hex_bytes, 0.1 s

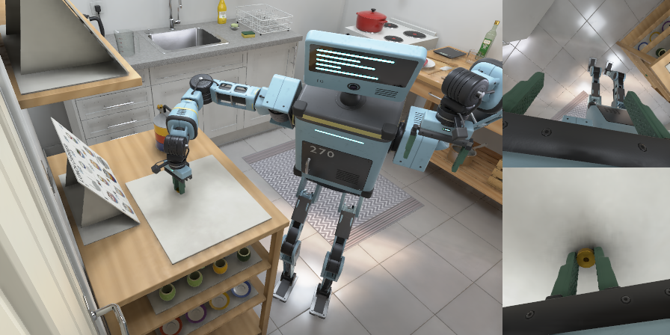R -228 948 1055, 0 100 0, -74 0 68, 23. L 505 535 752, 0 100 0, -91 0 41, 110. Base. Camera 970, 4 62 79, 100 -6 0

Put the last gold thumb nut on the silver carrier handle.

7F780F79A8008007C7FF2800800800800800800000800800800
